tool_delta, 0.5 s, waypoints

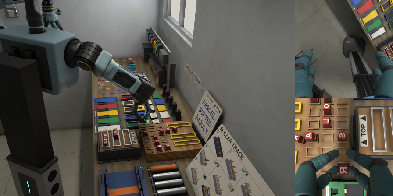R -11 837 1271, 9 89 -44, -98 0 -19, 12, tips 19 -16 130, 19 12 129, -19 15 131, -19 -17 130. L -511 447 1473, 0 100 0, 91 0 -42, 112, tips 19 66 131, 19 -66 131, -19 -66 131, -19 66 131. Base. Camera 911, 1 49 87, 100 -2 0

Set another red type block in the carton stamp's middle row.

R573599525499500500488t500518492i500476487m500469482r500532483 L500500500500500500500 B500500500
